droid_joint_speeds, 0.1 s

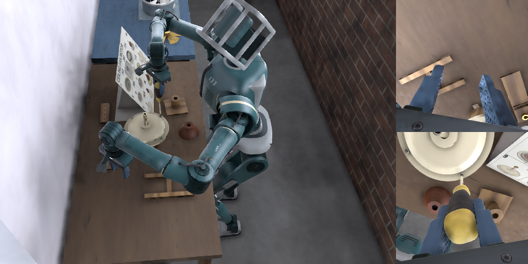R joints 99 25 -78 116 -76 100 -129, 342 -47 265, 0 1 -100, 66 -75 0, 29. L joints 111 66 -96 92 -80 103 81, 455 391 281, 0 -1 -100, 81 -58 1, 46. Torso joints 351. Base. Camera 221 1126 1371, -3 -64 -76, -100 1 3

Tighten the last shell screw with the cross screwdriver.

[0.01, 0.01, 0.01, 0.03, -0.03, 0.02, -0.38, 1.00, 0.00, 0.00, 0.00, 0.00, 0.00, 0.01, 0.00, 0.58, -0.003, 0.000, 0.000, 0.00]
